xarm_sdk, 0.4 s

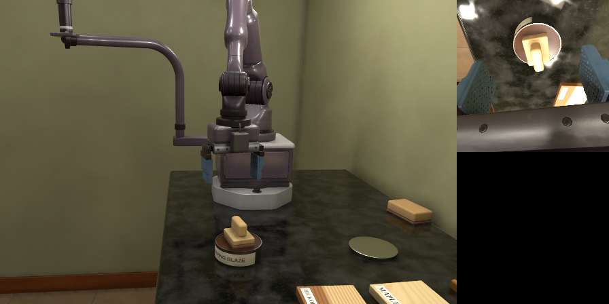R 317 -102 160, 0 0 -100, -21 98 0, 94. Camera 1056 -203 375, -97 12 -22, 12 99 2
arm.set_servo_cartesian([316.5, -101.5, 160.3, 179.8, 0.0, -167.6])
arm.set_gripper_position(850)

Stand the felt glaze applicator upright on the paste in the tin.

finish()
